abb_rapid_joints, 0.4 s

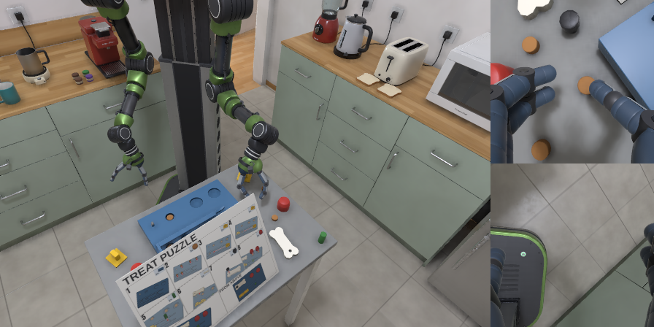R joints 1 -30 95 30 -62 55, 277 -205 721, 32 -22 -92, 21 -93 29, 126, tips 0 -75 146, 12 74 147, -12 74 147. L joints 41 -18 116 39 -89 46, 406 386 912, 51 28 -81, 17 -96 -22, 32, tips 0 25 145, 12 -23 146, -12 -24 147. Torso joints 727. Base. Camera 1149 434 1826, -70 -9 -71, -16 99 4
T_ROB_R: MoveAbsJ [0.8,-29.9,95.0,29.6,-62.0,55.5], vmax, fine, tool0;
T_ROB_R: g_MoveTo 126.1;
T_ROB_R: Set_thumb [0.0,-74.9,145.6];
T_ROB_R: Set_index [11.5,73.7,146.7];
T_ROB_R: Set_middle [-11.5,73.7,146.7];
T_ROB_L: MoveAbsJ [40.6,-18.2,115.9,39.4,-89.3,46.2], vmax, fine, tool0;
T_ROB_L: g_MoveTo 31.5;
T_ROB_L: Set_thumb [0.0,25.1,145.5];
T_ROB_L: Set_index [11.5,-23.2,146.4];
T_ROB_L: Set_middle [-11.5,-23.8,147.0];
Set_torso [727.2];
Set_base [0.0,0.0,0.0];

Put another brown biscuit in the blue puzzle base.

T_ROB_R: MoveAbsJ [0.7,-29.9,95.0,29.6,-62.0,55.6], vmax, fine, tool0;
T_ROB_R: Set_thumb [0.0,-74.8,145.6];
T_ROB_R: Set_index [11.5,73.6,146.8];
T_ROB_R: Set_middle [-11.5,73.6,146.8];
T_ROB_L: MoveAbsJ [67.1,-22.8,112.8,44.4,-101.6,11.2], vmax, fine, tool0;
T_ROB_L: g_MoveTo 31.3;
T_ROB_L: Set_thumb [0.0,25.1,145.9];
T_ROB_L: Set_index [11.5,-22.5,146.5];
T_ROB_L: Set_middle [-11.5,-24.3,146.3];
Set_base [-0.1,0.0,0.0];
